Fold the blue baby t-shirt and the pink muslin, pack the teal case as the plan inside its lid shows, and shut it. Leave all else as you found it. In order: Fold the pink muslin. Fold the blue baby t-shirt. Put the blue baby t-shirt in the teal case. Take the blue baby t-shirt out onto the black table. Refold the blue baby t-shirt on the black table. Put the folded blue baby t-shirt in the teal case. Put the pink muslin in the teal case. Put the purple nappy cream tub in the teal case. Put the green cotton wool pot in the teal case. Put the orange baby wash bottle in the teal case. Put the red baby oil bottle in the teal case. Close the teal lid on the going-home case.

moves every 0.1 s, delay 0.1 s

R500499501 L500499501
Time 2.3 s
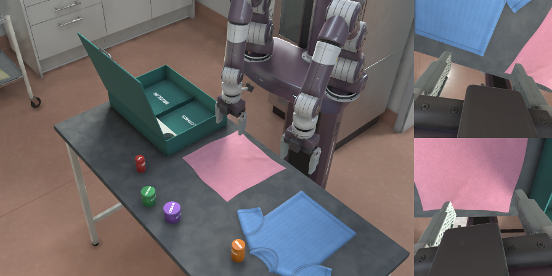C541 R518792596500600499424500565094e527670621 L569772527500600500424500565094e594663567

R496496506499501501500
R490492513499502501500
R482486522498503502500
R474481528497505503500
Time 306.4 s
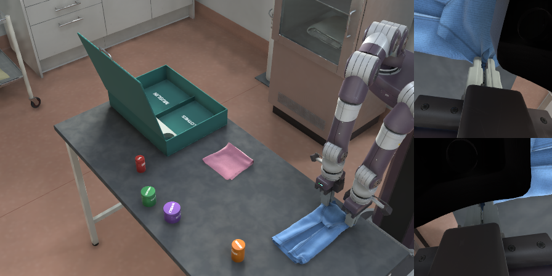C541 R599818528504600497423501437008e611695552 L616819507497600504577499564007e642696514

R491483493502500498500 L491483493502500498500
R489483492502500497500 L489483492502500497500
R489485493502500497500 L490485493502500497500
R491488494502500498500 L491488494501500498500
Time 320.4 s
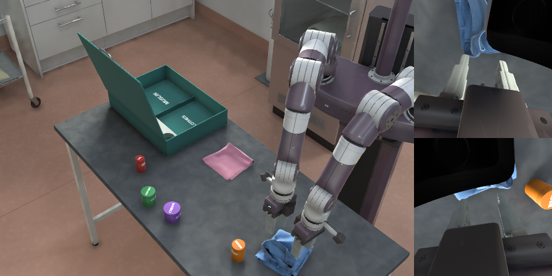C541 R551806490495599489423489437045e566689531 L568807469489599498577510563043e607693497

R501501501499495499485 L503501506501495501486
R501502502499492499500 L505502509501493501500
R501502502499490499490 L505502510501491501491
R501503502498490498500 L505503511501490502500
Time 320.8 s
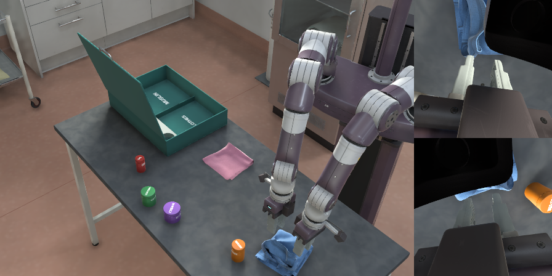C541 R551806490497599488428489431020e565690531 L569808471488599498572510569020e607692498

R501503502498490498492 L505503511501490502491
R502504502498490498500 L505505510502491502500
R502507502498492499500 L504507509501492502500
R502513502498495500500 L503513506500495502500
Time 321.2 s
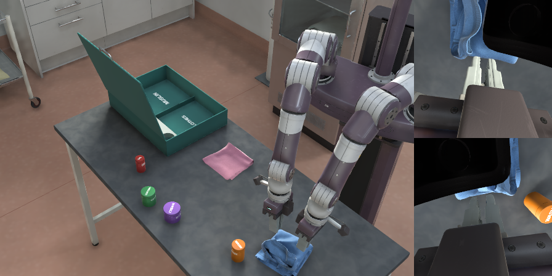C541 R551808491501599485439489422012e563692532 L571810475485599498561511578011e607692499

R502517501497498500497 L502518504499498502500
R502516501 L501517503499500502500
R502511501498500500500 L500510502499500502503
R502505501 L501505501
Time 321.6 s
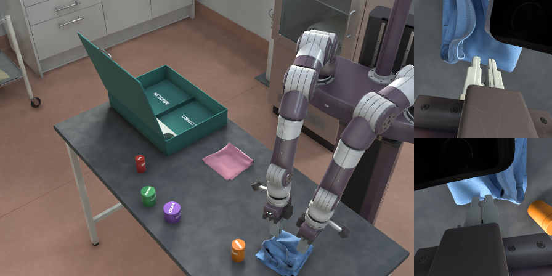C541 R552815491502598483441487420007e563697531 L571817477483598496559513580011e606697499

R501501501
L501499501
L500499501500500500503
L500499501500500500495
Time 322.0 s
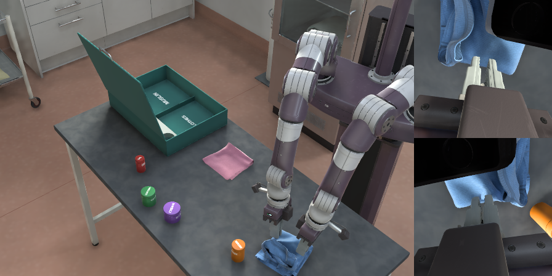C541 R552816491502598482441486420007e563698532 L571818477482598496559514580014e606698499

hold
hold
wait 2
R501502501 L501502501
R501506501 L501506501
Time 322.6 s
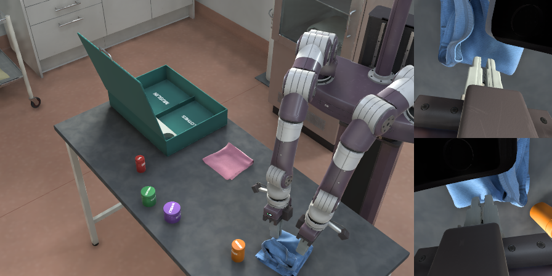C541 R552816491502598482441486420007e563698532 L571818477482598496559514580008e606698499

R500510501 L500510500
R500512500 L500512500
R500513500 L500513500
R500512500 L501512500
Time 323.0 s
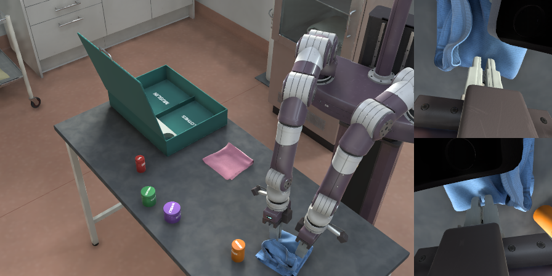C541 R552821491502598482441487420007e562703531 L571822477482598496559514580008e606703498

R500509501 L500509500
R500506501 L501507501
hold
hold
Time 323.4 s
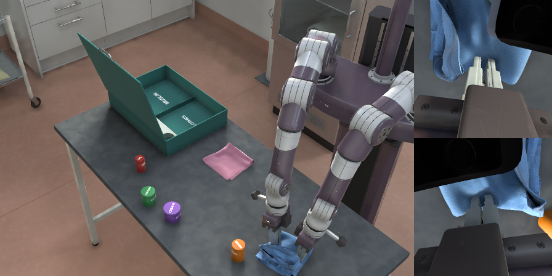C541 R552825491502598482441486420007e562706531 L571826476482598496559514580008e606706498

hold
hold
R501501501
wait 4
R499501499500500500508 L500501499500500500507
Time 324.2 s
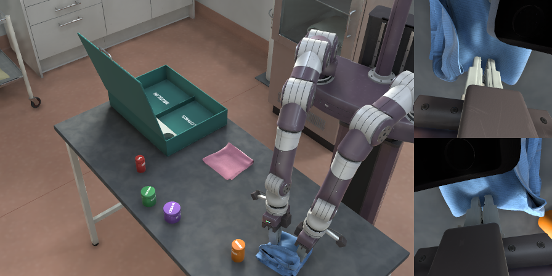C541 R552825491502598482441486420007e562706531 L571826476482598496559514580008e606706498

R498500498500500500516 L499501498500500500515
R498500498501500500500 L498500497
R498500498501500500508 L499501497501500500508
R498500497 L498501497
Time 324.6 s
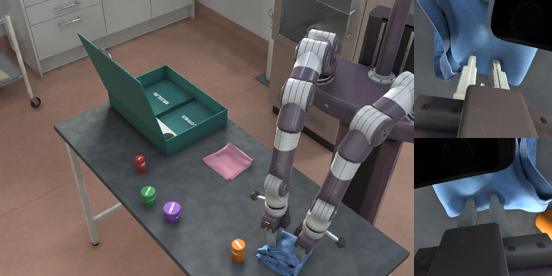C541 R551824489502598482441487420030e562706530 L570826475482598496559514580030e606707497

R498501497500500500509 L498501497500500499509
R498501497 L498500496
R498500498501500500508 L498501497500500500507
R498500497 L498501497
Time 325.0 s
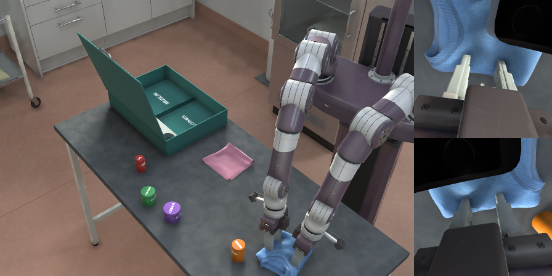C541 R550824488502598482441487420047e561707530 L569825474483598497559513580046e605707497

R498501497500500500508 L498500497500500500508
R498500497500500500500 L497500496500500500500
R498500497501500500507 L498501496500500500508
R497500497 L498501497500500500500
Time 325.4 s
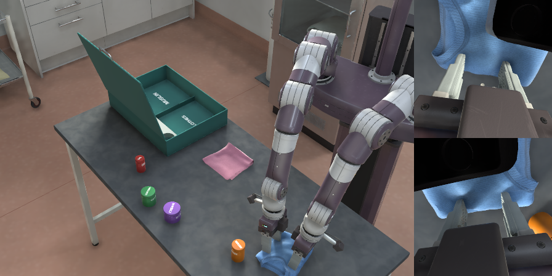C541 R549824486503599483441488420062e561708530 L568825472483599498559512580062e606708496

R498500497500500500508 L498500497500500500508
R498500497 L497500496
R498500497500500500508 L498501496500500500508
R497500496 L498501497
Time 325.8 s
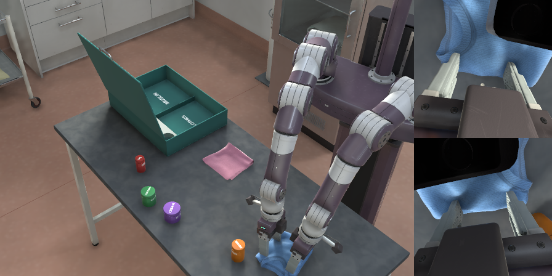C541 R547824485503599484441489420078e560709530 L567825471484599499559511580078e606709496

R498500497500500500507 L498500497500500500507
R498500497 L497500496
R498500497500500500508 L498500497500501500508
R497500497500500500500 L498500497
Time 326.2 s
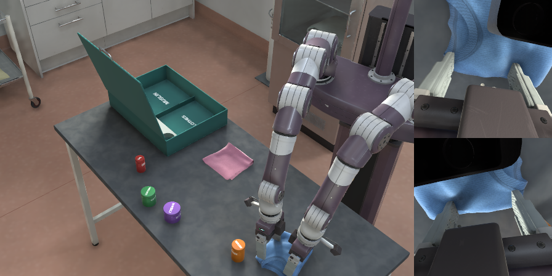C541 R546824483504599485441490420093e560710530 L566825469484599500559510580093e606711495

R498500497 L498501497
hold
hold
hold
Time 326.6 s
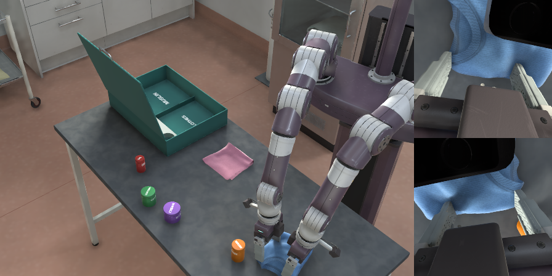C541 R546824482504599485441491420093e559711530 L565825468485599500560509580093e606712495

R500496500500500500500 L500495500
R500491500 L500490500
R500485501501500500500 L500485500500500499500
R501482502502500500466 L502483501501500498466
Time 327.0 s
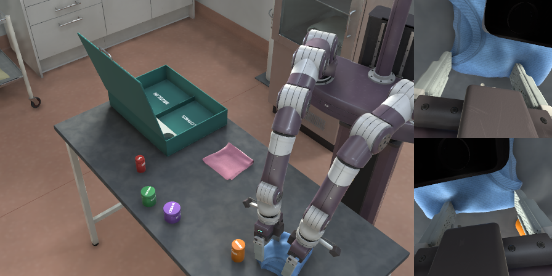C541 R546822482505599486441491420093e559708530 L565823468484599500560509580093e606708495

R501483503504500499500 L502482502502500497500
R501486504506500498460 L504486503503500495464
R501490505506500498485 L503490502503500494500
R500493503504500499500 L503493501503499495500
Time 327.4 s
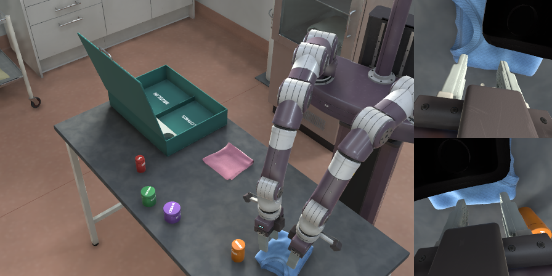C541 R546815483506599492441497420045e559705530 L566816468490599503560503580046e605705495

R500496502
R501498501501500500500 L501498501500500500500
hold
L501499501
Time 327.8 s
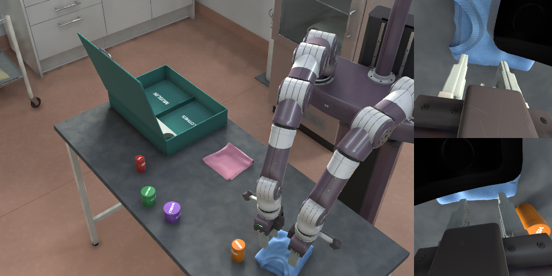C541 R546814484507600495441500420046e560704529 L566815469493600505559500580046e605705495

R501500501500500500503
R501503501 L501503500
R501508500 L501508500
R501512499 L501513499
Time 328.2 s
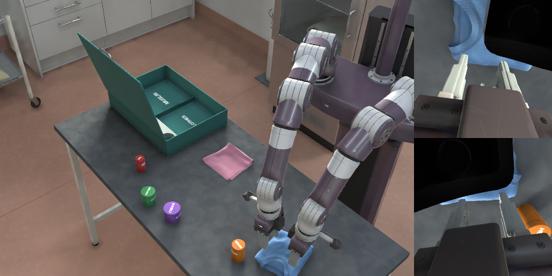C541 R546815484507600495441500420049e560706529 L566816468493600505559500580046e605706495

R500515498 L501516498
R501517499 L501517499
R501517500 L501516500
R501514501 L501513500
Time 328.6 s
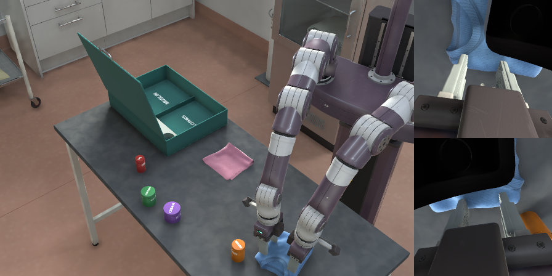C541 R546822483507600495441500420049e560714529 L566824468493600505560500580046e606714495

R500509501499500500497 L501509500
hold
R501503501 L501502501
L500502501500500500503
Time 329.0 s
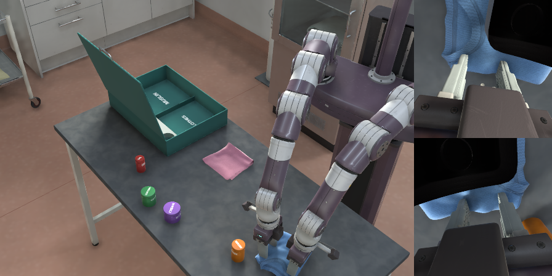C541 R546825483507600494441500419046e560717529 L566826468493600505560500580046e606716495

L500502501500500500503
L501502501500500500497
R500503502501500500503
hold
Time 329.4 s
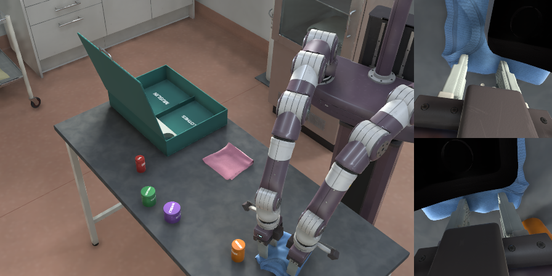C541 R546825482507600495441500419048e560717529 L566826468492600505560500580046e606717495

R501503502
R501503502500500500497
hold
L501502501500500499503
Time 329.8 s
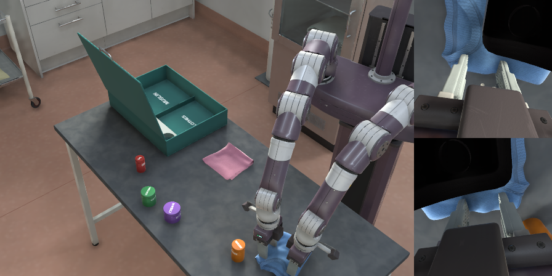C541 R546825482507600494441500419046e560717529 L566826468492600505560500580046e606717495

hold
L501502501500500500500
hold
R501503502500500500503
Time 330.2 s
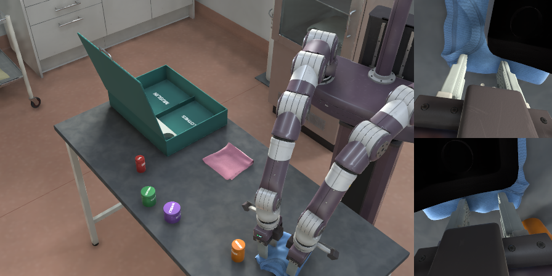C541 R546825482507600494441500419046e560717529 L566826467493600505560500580048e606717495

hold
hold
R501503502501500500492 L501502501500500500492
hold
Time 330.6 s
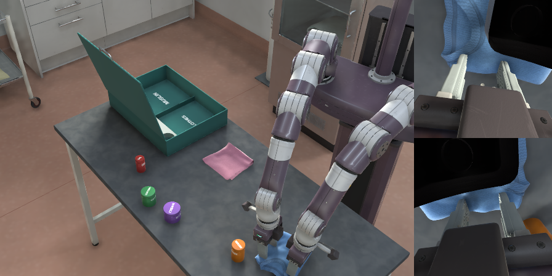C541 R546825482507600494441500419048e560717529 L566826467493600505560500580048e606717495

hold
hold
R501503502500500500493 L502502501500500500493
hold
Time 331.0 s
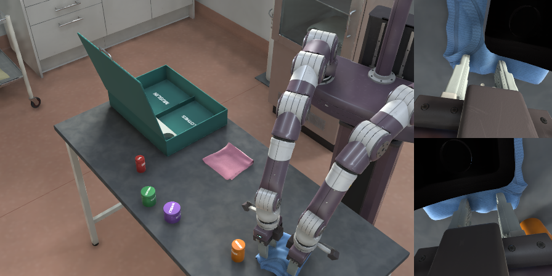C541 R546825482507600494441500419035e560717529 L566826467492600505560500580035e606717494

L501502501
hold
R501503502500501500492 L501502501500500499492
hold
R501503502501500500500
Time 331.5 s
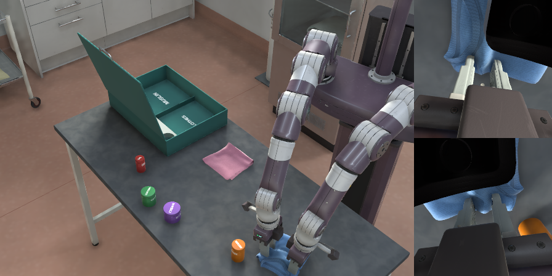C541 R546825482507600494440500420028e560717529 L566826467493600505560500580028e606717495

hold
R501503502500500500491 L502502501500500500492
hold
L501502501
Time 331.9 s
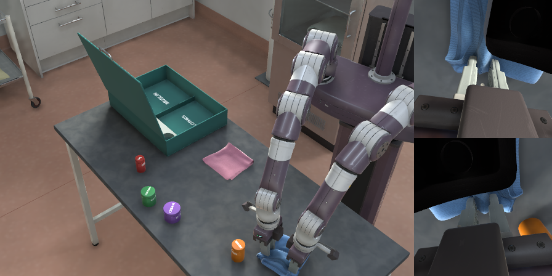C541 R546825482507600494441500420021e560717529 L566826467493600505560500580021e606717494

hold
R501503502501500500492 L501502501500500500492
hold
hold
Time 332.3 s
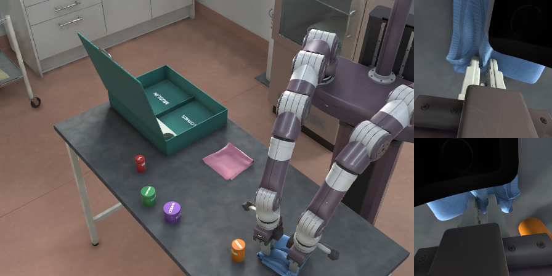C541 R546825482507600495441500420016e560717529 L566826467492600506560500580014e606717494

hold
R501503502500500500492 L501502501500500499494
hold
hold
hold
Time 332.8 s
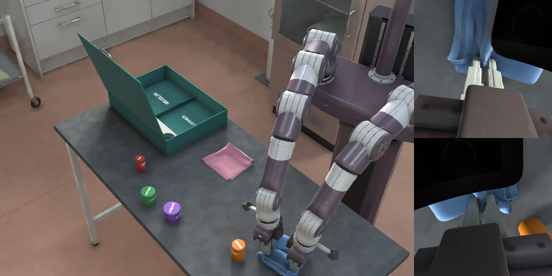C541 R546825482507600494441500419012e560717529 L566826467493600506560500580011e606717495

R501504502501500500494 L502502502500500500495
hold
R501504502500500501494
R501504502500500501494 L501503501
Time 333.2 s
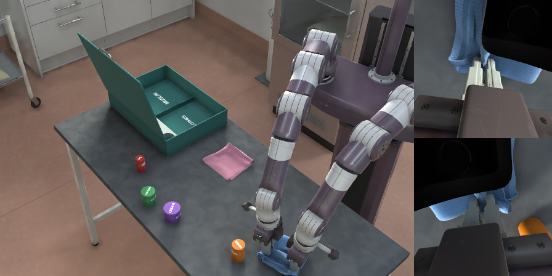C541 R546825482507600494441500419011e560717529 L566826467493600505560500580008e606717494

R501503503501500500495
hold
R500504502
hold
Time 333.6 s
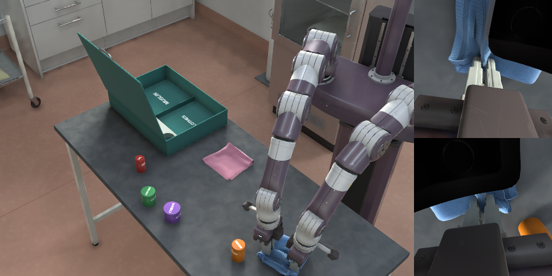C541 R546825482507600495441500419011e560717529 L566826467493600505560500580008e606717494

hold
hold
hold
R501500503 L502499502
R502496504 L502495502
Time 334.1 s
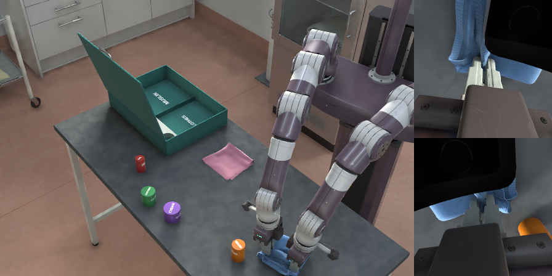C541 R546824482507600495441500419010e560716529 L566826467493600506560500580008e606716494

R503491504 L503490503
R503487505 L504486505
R504484507 L505484507
R506484508 L506484508
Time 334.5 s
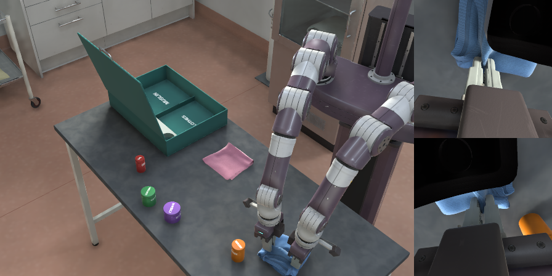C541 R547820484507600495441500419010e560710529 L567821469493600505560500580007e606709495

R506485507 L506485508
R506486508 L506486508
R505486507 L506486507
R505486508500500500500 L506487507
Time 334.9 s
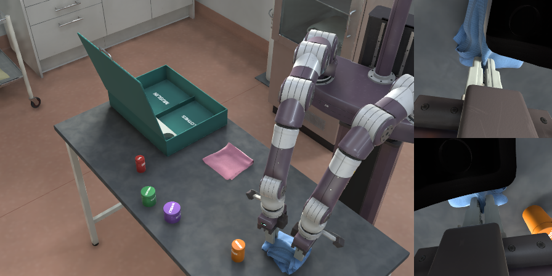C541 R549814487507600495441500420010e561702530 L570815472493600505560500580007e606701496

R505488506 L505489507
R504492505 L504492505
R502496503 L502496503
L501498501
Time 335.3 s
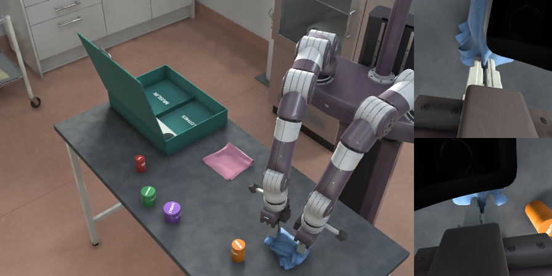C541 R551811489507600495441500420010e562697530 L571812474493600505560500580007e606697496

hold
hold
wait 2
R498501501 L499502501
R496504501 L496504501
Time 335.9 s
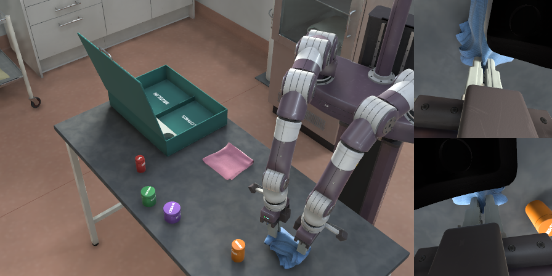C541 R550811489507600495441500420010e561698530 L571812473493600506560500580007e606698496

R494507501 L494507500
R492509500 L492509500
R492510500 L492510500
R493510500 L493510500
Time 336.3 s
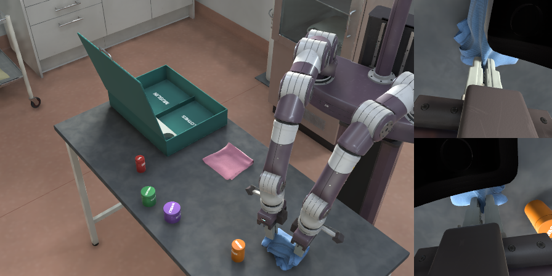C541 R547814488507600495441500419010e559702530 L568816473493600506560499580007e605703497

R494511499 L495510499
R495511499 L496511498
R496512499 L496512498
R497512499 L496512499
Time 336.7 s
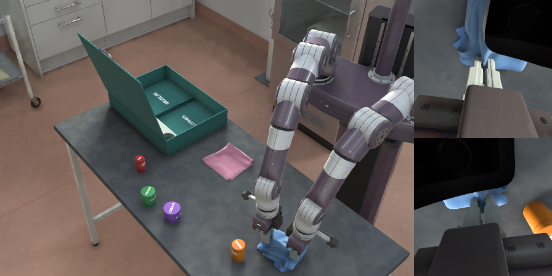C541 R545819488507600495441500419010e558708530 L565821473493600506560499580007e604710497

R497509499 L497509499
R498506499 L498506499
hold
R500501500
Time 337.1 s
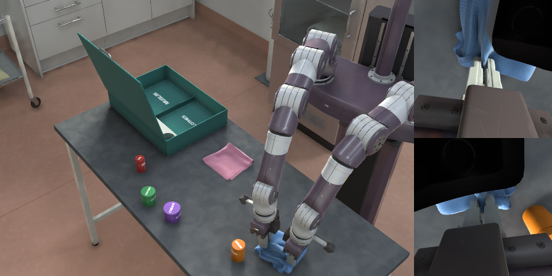C541 R544823487507600495441500419010e558712530 L564824472493600506560499580007e604714497

hold
hold
R501502501 L501502500
R501505501 L501505500
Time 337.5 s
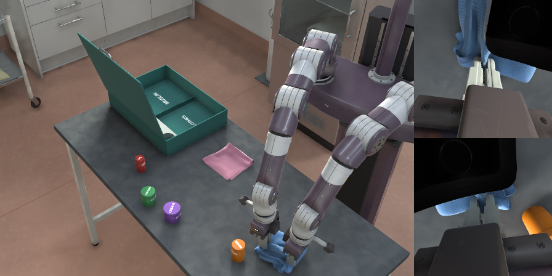C541 R543823487507600495441500419010e558712530 L564824472493600506560500580007e604714497

R501505501 L501505501
R501505502 L501504501
hold
R500504502500500500510 L501502500500500500513
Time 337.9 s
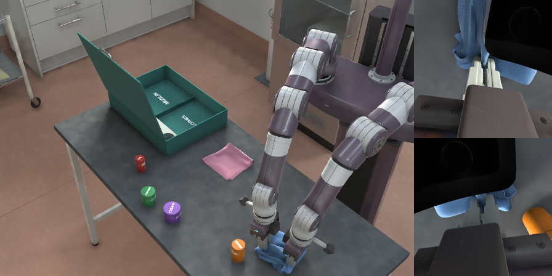C541 R543824487507600494441500419010e558713530 L564826472493600506560500580007e604715497

hold
hold
L501501501
hold
